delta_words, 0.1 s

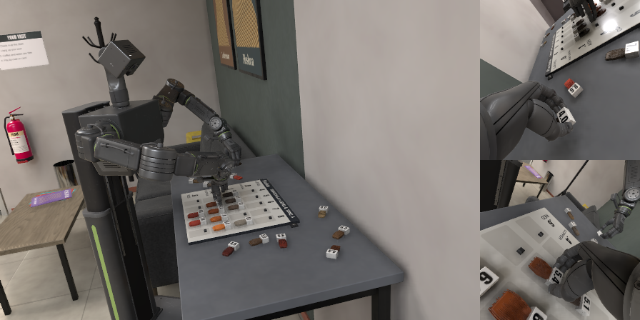R -149 586 1319, 0 100 0, -24 0 97, 22, tips 11 20 104, 20 54 104, 5 54 104, -8 36 47, -18 35 43. L -99 571 1684, 0 100 0, -61 0 79, 22, tips 13 -21 104, 20 -56 105, 5 -55 105, -8 -34 53, -18 -33 47. Base. Camera 602, -4 31 95, 99 11 0

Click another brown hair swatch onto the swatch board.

R up 3 near 2 tipaway 0 close 15t504531488i498488496m499485494r500500500l501499501 L up 18 near 1 tipaway 0 close 15t503470488i498515495m500517493r500500498l500499499 B500500500
